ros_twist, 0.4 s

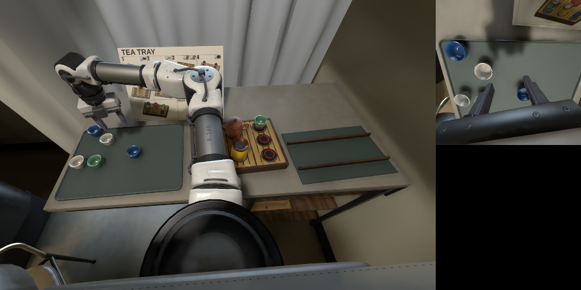R 707 354 117, 0 0 -100, 27 -96 0, 60. Base. Camera 242 -5 606, 58 -4 -82, -6 -100 0

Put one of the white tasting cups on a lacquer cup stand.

twist: {linear: {x: -0.004, y: 0.144, z: -0.097}, angular: {x: 0.01, y: -0.01, z: 0.08}}
gripper: {position: 0.060}
cmd_vel: {linear: {x: 0.000, y: 0.000}, angular: {z: 0.000}}
